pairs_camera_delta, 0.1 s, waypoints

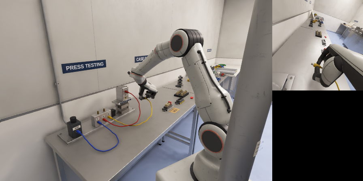R 72 70 1135, -14 83 54, 84 -19 51, 0, tips 25 51 154, 26 80 156, 9 64 89, -14 60 79, -31 59 72. Base. Camera 529, -1 -95 -30

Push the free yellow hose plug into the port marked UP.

position x=-56 y=-1 z=-38 rotation rx=+1.5 ry=-13.4 rz=-1.1 thumb thumb_x=+5 thumb_y=+27 thumb_z=-16 index index_x=+6 index_y=-25 index_z=-16 middle middle_x=+0 middle_y=+0 middle_z=+0 ring ring_x=+0 ring_y=+0 ring_z=+0 little little_x=+1 little_y=+0 little_z=+0 | base forward=+0 left=+0 turn_left=+0.0
